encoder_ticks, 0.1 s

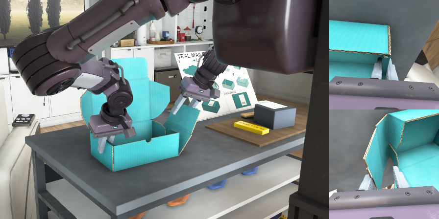R joints 68 56 -99 112 -35 -32 138, 494 -144 119, 48 23 -85, 10 94 32, 42. L joints 41 44 -72 99 -43 -49 106, 508 145 52, 46 -4 -89, 10 99 0, 9. Torso joints 828. Base. Camera -388 679 462, 73 -62 -27, -64 -77 2
2823,2687,926,3327,1649,1680,3617,42,2516,2548,1232,3170,1564,1495,3252,9,828,0,0,2048

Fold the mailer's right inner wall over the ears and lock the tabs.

2785,2761,915,3318,1766,1768,3535,65,2517,2546,1233,3166,1561,1498,3251,6,828,0,0,2048
